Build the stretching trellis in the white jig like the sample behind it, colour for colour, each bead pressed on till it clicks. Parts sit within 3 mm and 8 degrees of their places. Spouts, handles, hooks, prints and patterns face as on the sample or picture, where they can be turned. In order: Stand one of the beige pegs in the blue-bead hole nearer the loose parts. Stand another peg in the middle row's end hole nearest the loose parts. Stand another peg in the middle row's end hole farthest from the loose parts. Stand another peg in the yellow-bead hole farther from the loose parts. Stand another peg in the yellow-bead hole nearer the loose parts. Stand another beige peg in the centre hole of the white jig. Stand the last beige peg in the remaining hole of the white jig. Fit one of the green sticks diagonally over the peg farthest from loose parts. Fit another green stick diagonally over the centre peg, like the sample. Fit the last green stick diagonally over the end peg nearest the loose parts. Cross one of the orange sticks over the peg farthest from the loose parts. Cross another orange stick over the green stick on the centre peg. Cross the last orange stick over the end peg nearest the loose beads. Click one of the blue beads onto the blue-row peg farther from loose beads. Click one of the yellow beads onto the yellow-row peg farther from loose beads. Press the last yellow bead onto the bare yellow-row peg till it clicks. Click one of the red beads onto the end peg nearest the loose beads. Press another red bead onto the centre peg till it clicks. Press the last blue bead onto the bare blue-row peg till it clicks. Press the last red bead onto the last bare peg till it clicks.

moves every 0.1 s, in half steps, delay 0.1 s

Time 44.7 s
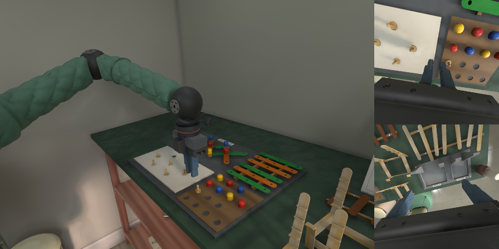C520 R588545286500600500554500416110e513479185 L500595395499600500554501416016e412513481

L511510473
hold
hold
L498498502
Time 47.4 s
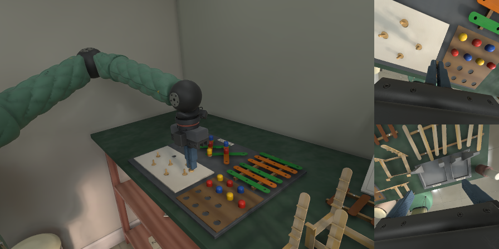C520 R588545287500600500554500416110e512478185 L496590407500600500573500432004e399511485

L461494599500468500500e420516527
L460498601502468500500e423520523
L460500601502466500500e424518519
L461504599500466500500e426520516
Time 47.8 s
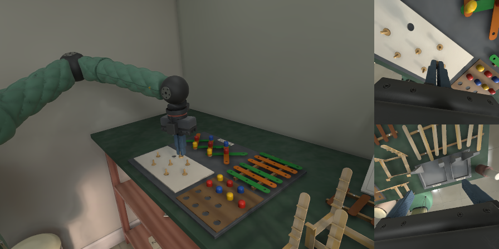C520 R588545286500600500554500416110e512479184 L488589429500600500588500452004e379515491

L461510597500466500500e431524514
L468532580500466500500e451530512
L476554559500468500500e472532509
L487542530502480500500
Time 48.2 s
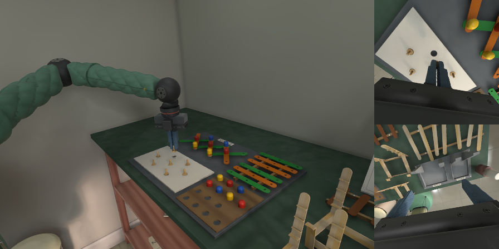C520 R588545286500600500554500416110e513479184 L482597447500600499597500476004e366520494

hold
L498498500
hold
hold
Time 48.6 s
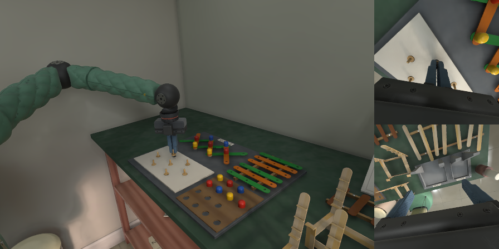C520 R588545286500600500554500416110e513479185 L481598448500600500598500479004e365521494

hold
L498502500
L498504500
L498508500
L498510500
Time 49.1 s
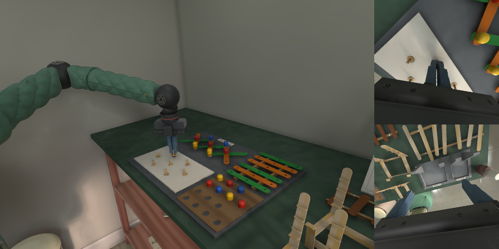C520 R588545287500600500554500416110e513479185 L481599448500600500598500479004e366521494

L498506500
hold
hold
hold
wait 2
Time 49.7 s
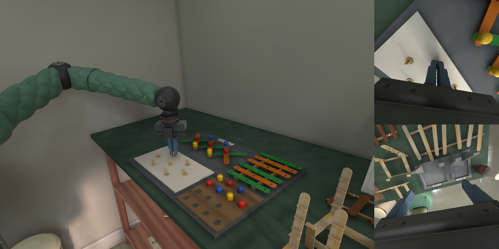C520 R588545286500600500554500416110e513479185 L481601448500600500598500479004e366522494

L496498501
hold
hold
L498498500500500500520
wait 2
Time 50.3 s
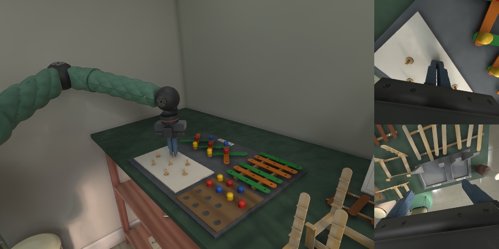C520 R588545286500600500554500416110e513479185 L481601448500600500598500479010e366522494

hold
L498494502
L498476502
L500460498
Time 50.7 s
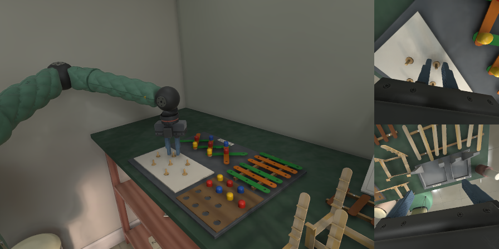C520 R588545286500600500554500416110e513479185 L481600448500600500598500479024e365521494

L515460482500488500500
L537470464500476500500e561476490
L556480449500472500500e584474486
L567488439500472500500e598478482
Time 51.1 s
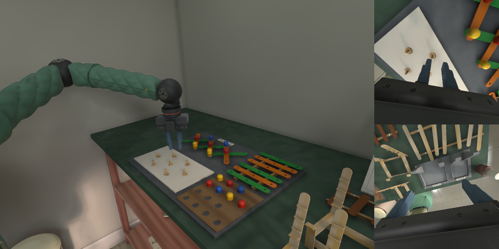C520 R588545286500600500554500416110e513479185 L487593443500600500599500490024e375516492

L572494435500474498500e603482477
L570494435500472498500e602482473
L568496437498472500500e598490472
L570496437498474498500e599492468
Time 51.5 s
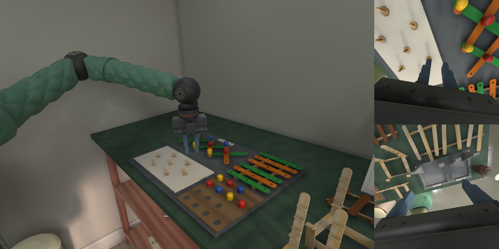C520 R588545286500600500554500416110e513479185 L503592428500600500599500511024e396512486

L570498435500474498500e602494463
L568498435500472500500e599492458
L570500435500472500500
L570500437500472498500
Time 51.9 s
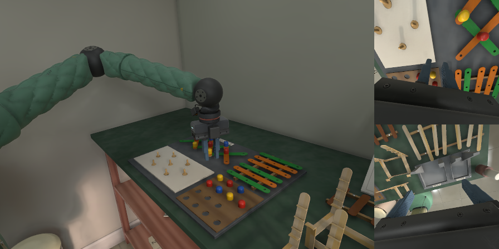C520 R588545286500600500554500416110e512478185 L519592414499600500595501532024e416509477

L570502437500474498500
L567506439498474498500e588504448
L554520448498472498500
L537532464500474498500
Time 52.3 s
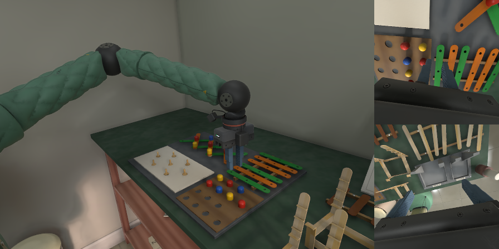C520 R588545286500600500554500416110e512478185 L534594400500600500586500551024e433508467

L517524483500484500500
L505504495
hold
hold
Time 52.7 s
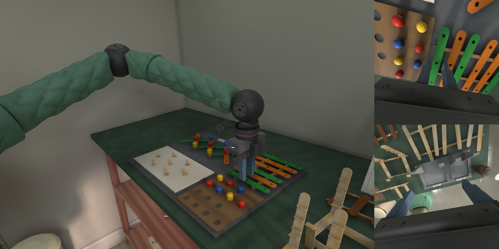C520 R588545287500600500554500416110e512478185 L538598396499600500581501559024e436510465

L498504500
L498512498
L498514500500500498500
L498512500
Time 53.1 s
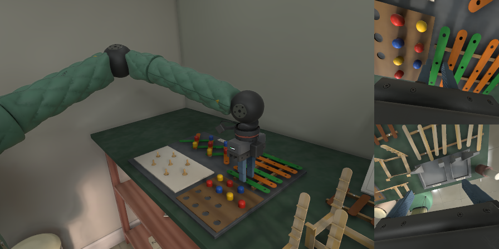C520 R588545286500600500554500416110e512478185 L538600396500600500581500559024e437511465

hold
hold
hold
L498498502500500500476
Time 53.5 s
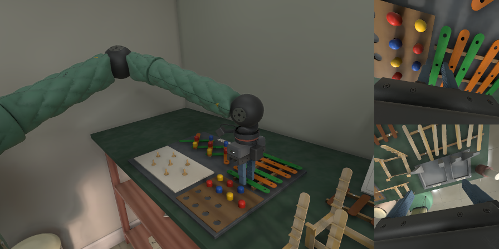C520 R588545286500600500554500416110e512478185 L538601396500600500581500559024e437512465

hold
hold
hold
L498484500
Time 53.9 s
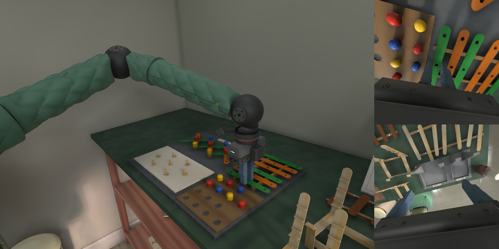C520 R588545286500600500554500416110e512478185 L538602396500600500581500559017e437512465

L498462500
L484454509500496500500
L463460524500486500500
L445474539500480500500e453484526
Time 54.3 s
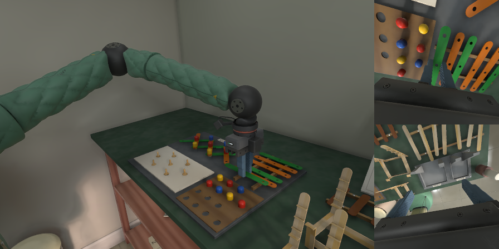C520 R588545286500600500554500416110e512478185 L535594398500600500578500563017e432508467

L428486551500478500500e439488534
L419492555500478500500e428496540
L415494558500476502500e424502542
L417494559500476502500e422504539
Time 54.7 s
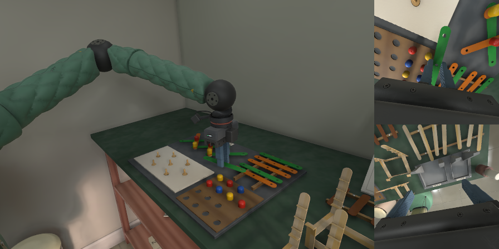C520 R588545286500600500554500416110e512478185 L518592410501600500566500575017e415505477

L417496559500478500500e419504537
L417498559500478500500e417510534
L417496559500478500500e413510532
L417498559500478502500e416512526
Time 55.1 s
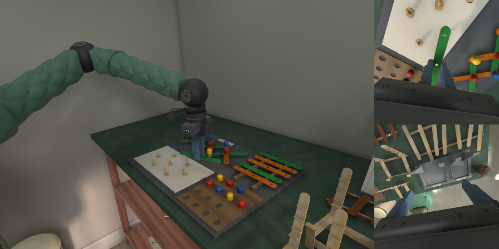C520 R588545286500600500554500416110e512479184 L501592423501600500552499586017e394505485

L415500558500476502500e412514525
L417500557500478500500e411520523
L417502559500478500500e409522519
L417502559500478500500e408524515
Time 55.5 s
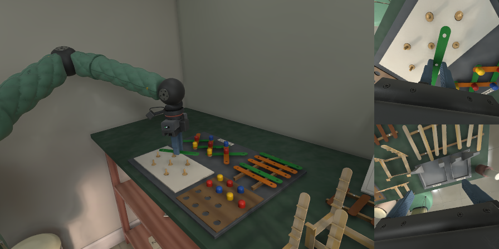C520 R588545286500600500554500416110e513479184 L483592437501600500536500593017e371509490

L417502559500478502500e407526512
L426510554500476502500e419530508
L442520541500476500500e440530506
L465520524502484500500e473520503
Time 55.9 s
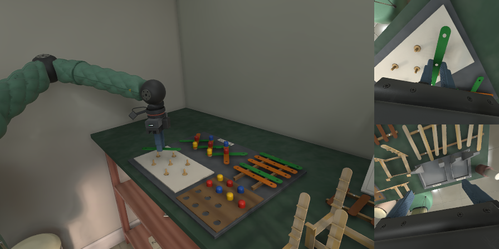C520 R588545286500600500554500416110e513479185 L467595448501600499519500598017e351515493

L484510509502492500500
hold
hold
hold
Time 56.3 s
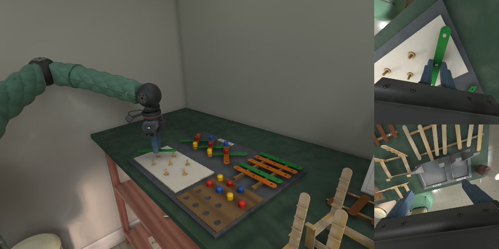C520 R588545287500600500554500416110e513479185 L465597449500600500515500599017e349516493

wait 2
L498502500
L498504500
L498506500
L498508500
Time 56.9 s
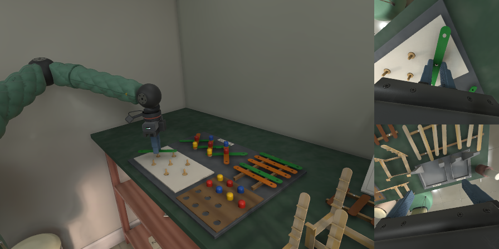C520 R588545287500600500554500416110e513479185 L465598449500600500515500599017e349516493

L498510500
L498508500
L498508500
L498508500
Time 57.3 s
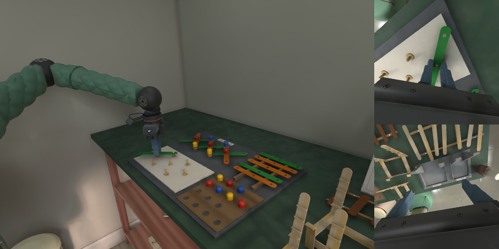C520 R588545287500600500554500416110e513479185 L466600449500600500515500599017e350517493

L498510500
L498508500
hold
hold
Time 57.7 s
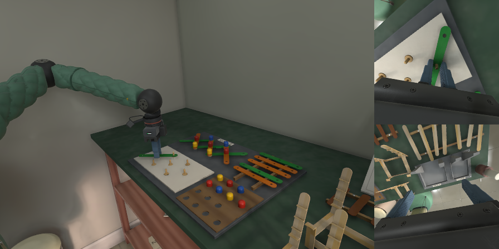C520 R588545287500600500554500416110e513479185 L465602449500600500515500599017e350518493

hold
L498496502500500500510
L498498502500500500506
L498498500
hold
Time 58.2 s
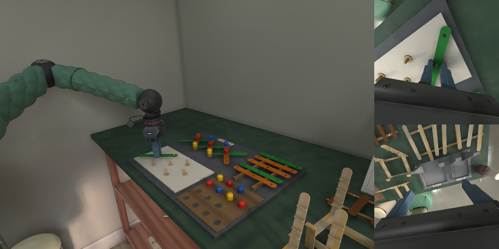C520 R588545287500600500554500416110e513479185 L465602449500600500515500599023e350518493

L498486500
L498462500e503482496
L509450493500504500500
L534458481500514500500
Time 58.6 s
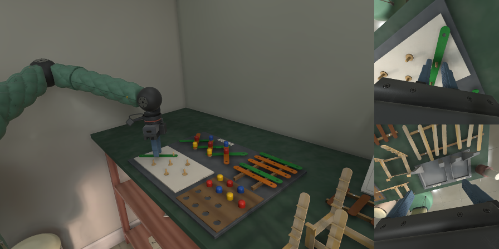C520 R588545287500600500554500416110e513479185 L466597449500600500516500599023e350515493

L560474470500520502500
L582486461500522502500
L591492453500524500500e618474488
L591494453498524498500e617478482
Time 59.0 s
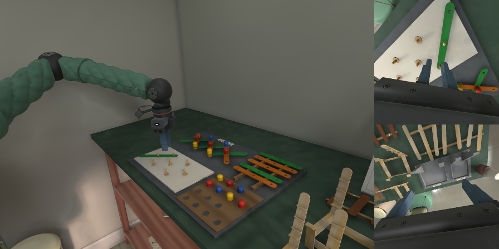C520 R588545287500600500554500416110e513479185 L481593442499600500530500595023e370509491

L593492453498522498500e618484478
L591494453500522498500e616492475
L594496451500524498500e617498471
L593498453500522500500e613502467
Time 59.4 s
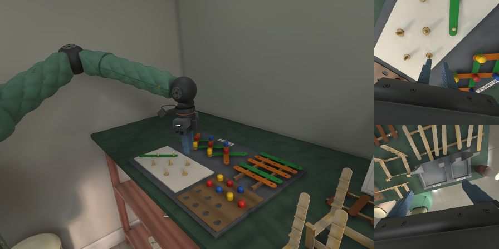C520 R588545286500600500554500416110e513478185 L501592431500600500547500588023e394506485

L595498454500522500500e612508464
L593498453500522498500e608508460
L591500455500522498500e601510458
L591500455500524498500e601518455
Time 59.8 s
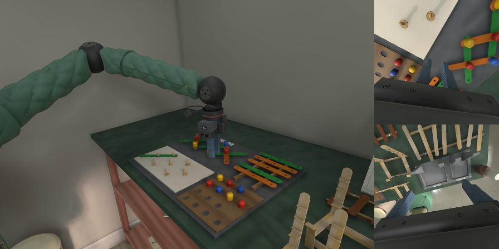C520 R588545286500600500554500416110e512478185 L523592420499600500561500579023e416506476

L593500453500524498500e602522451
L591502455498522498500e596524450
L584510458498522498500
L562526470500522498500
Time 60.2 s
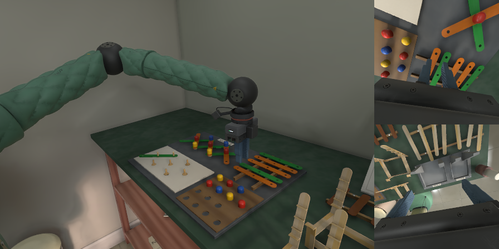C520 R588545286500600500554500416110e512478185 L544593410500600499574501567023e436510466

L538530480500518498500
L515516493
hold
hold
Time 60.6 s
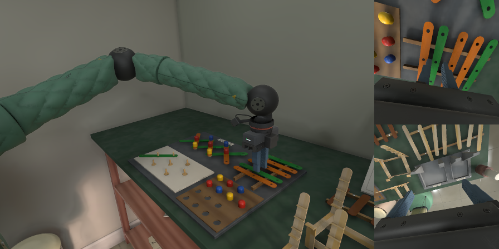C520 R588545287500600500554500416110e512478185 L551598406500600500581500559023e441513463

L498496500500500500500
hold
L498498500
L489498494497500506500
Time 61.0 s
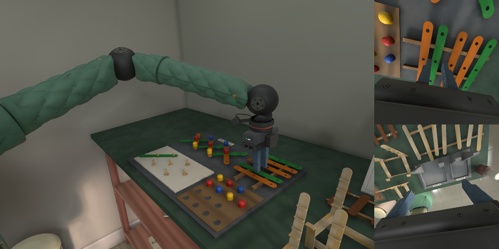C520 R588545286500600500554500416110e512478184 L551598406500600500581500559023e441513463

L471496481487500518500
L462496473479500527500
L469500480476500530500
L482502487481500525500
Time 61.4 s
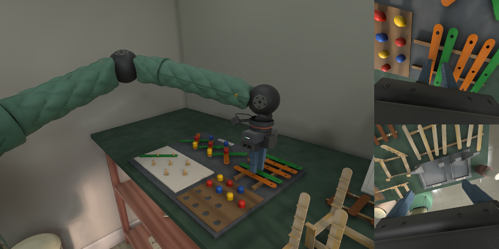C520 R588545286500600500554500416110e512478185 L546598402485598489579518558023e443518463

L491506494490500512500
L496504499497500504500
L501500504
L502496502505500493500
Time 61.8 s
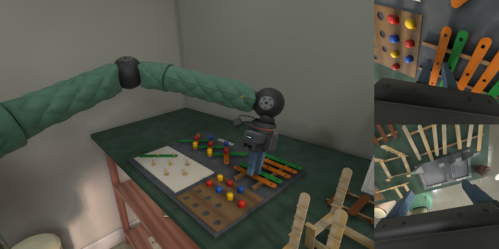C520 R588545286500600500554500416110e512478184 L545599401476596483577529556023e444521463

L498496502513500482500e496480497
L507494509521500473500
L532494526524500468500
L541498531519500475500
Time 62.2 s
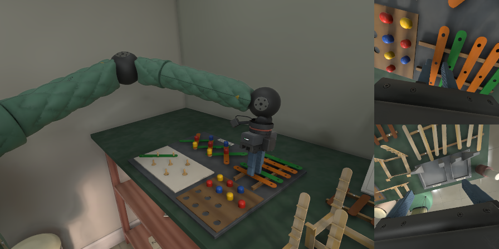C520 R588545286500600500554500416110e512478184 L547599403491599494580511559023e441514463

L523500518508500487500
hold
L496496501
hold
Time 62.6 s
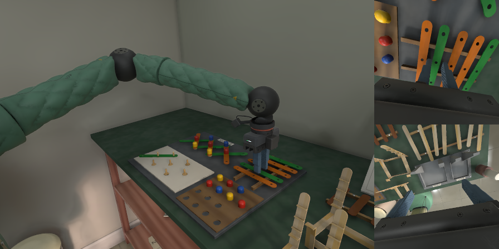C520 R588545287500600500554500416110e512478185 L552599406500600500581500559023e441514463

hold
L498500500
L498504502
L498508502
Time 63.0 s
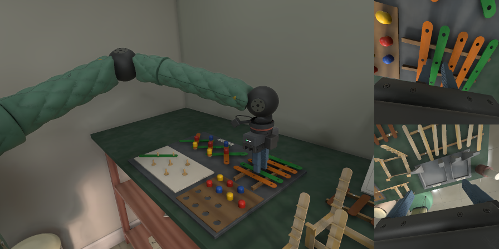C520 R588545286500600500554500416110e512478185 L551600406500600500581500559023e441514463

L496510501
hold
hold
hold
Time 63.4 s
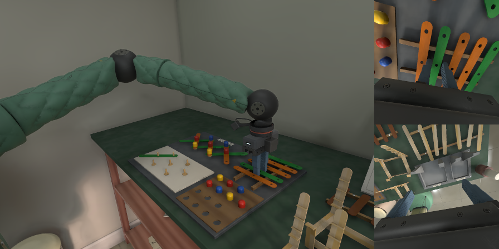C520 R588545286500600500554500416110e512478185 L551602406500600500581500559023e441515463

L498498500500500500477
hold
hold
hold
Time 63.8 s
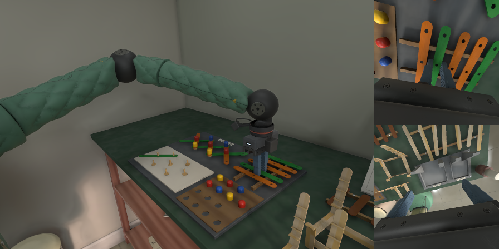C520 R588545286500600500554500416110e512478185 L551602406500600500581501559017e442515463

L498484502
L498462502
L485452504500494498500
L459460511502484498500e476476510
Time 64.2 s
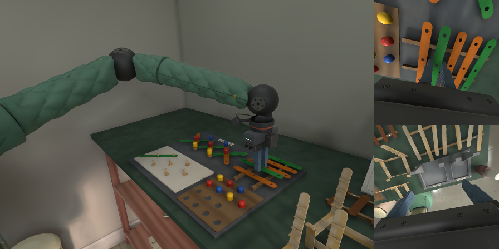C520 R588545286500600500554500416110e512478185 L550596406500600500580500560017e440512463

L435472521500476500500e457476523
L418484526500474502500
L407492533500474500500
L403496532500474500500
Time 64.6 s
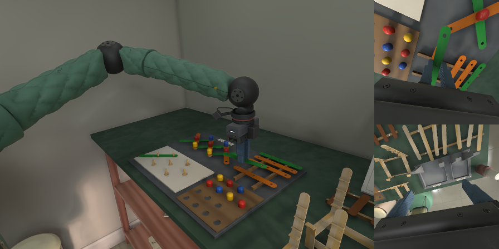C520 R588545286500600500554500416110e512478185 L534592412501600501567499574017e425506471

L403496532500474500500
L407496531500476502500e432494531
L407496531500476502500e428494530
L405498530500474500500e424500529
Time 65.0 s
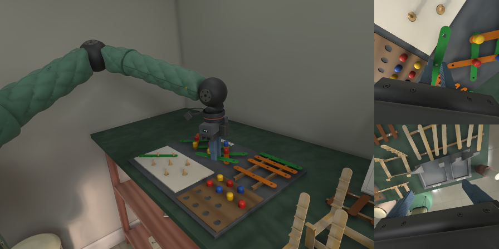C520 R588545286500600500554500416110e512479184 L514592419500600501552499586017e407504480

L403500532500474500500e420504529
L403502532500474502500e420506527
L407500531500474502500e421508525
L407504531500476500500e417514522
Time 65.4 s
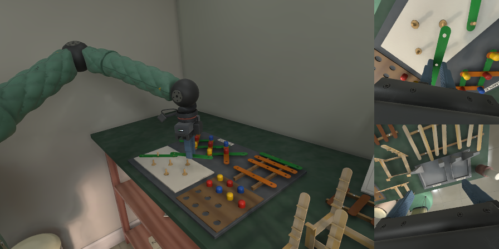C520 R588545286500600500554500416110e512478185 L493593426500600500533499594017e387504486

L414510528500476500500e424518519
L435520521500474502500e451520514
L459522513500480502500e474516510
L483512505500492500500
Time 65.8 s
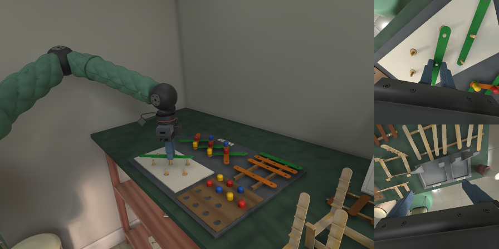C520 R588545286500600500554500416110e513479185 L479596431500600500516500599017e372508490

L496500501500498500500
hold
hold
L498500500
L498502502
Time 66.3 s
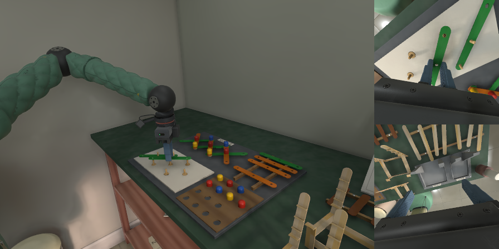C520 R588545286500600500554500416110e513479185 L479597431500600500515500599017e372508490

L498506502
L498508500
L498508500
L498508500
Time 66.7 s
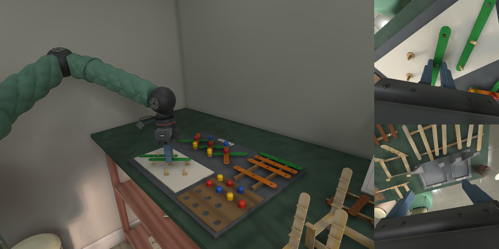C520 R588545286500600500554500416110e513479185 L479599431500600500515500599017e372509490

L498508500
L498508502
L498510502
L498508500
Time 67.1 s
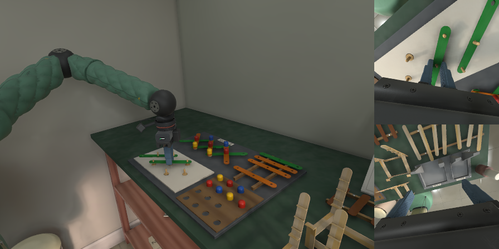C520 R588545286500600500554500416110e513479185 L479601431500600500515500599017e373510491

hold
L498500500
hold
hold
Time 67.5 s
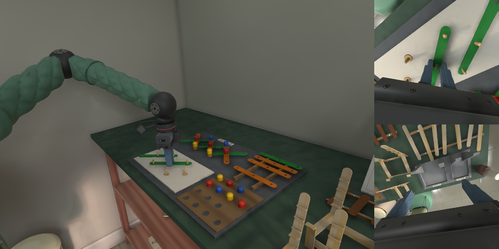C520 R588545286500600500554500416110e513479185 L479602431500600500515500599017e373510491

L498498502500498500510
L498498502500498500506
hold
hold
